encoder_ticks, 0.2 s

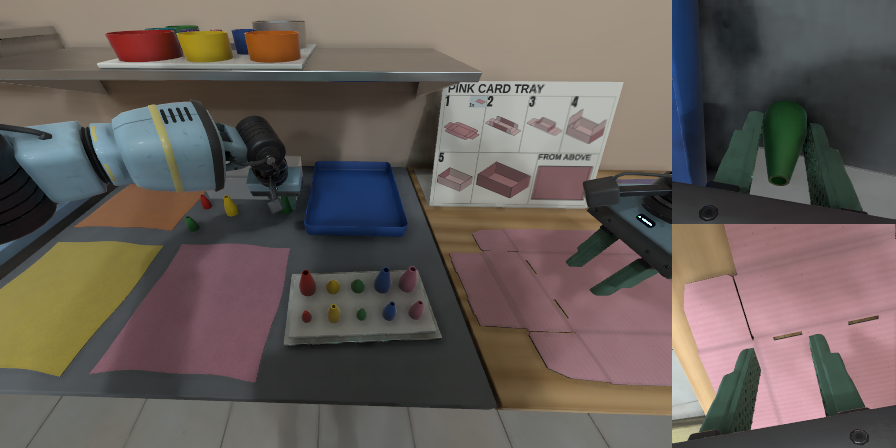R joints 146 75 -99 121 -77 99 -45, 412 -367 112, 1 1 -100, 100 1 1, 38. L joints 132 25 -108 80 -95 67 58, 666 147 23, 34 0 -94, -2 100 -1, 31. Torso joints 348. Base. Head 2 44. Camera 216 2 392, 72 2 -70, 3 -100 0
3708,2902,920,3422,1171,3172,1542,38,3552,2333,821,2955,970,2813,2708,31,348,0,0,2048,2067,2550

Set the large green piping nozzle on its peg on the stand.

3707,2903,919,3422,1170,3171,1541,38,3580,2347,823,2993,981,2831,2725,26,349,0,0,2048,2066,2550
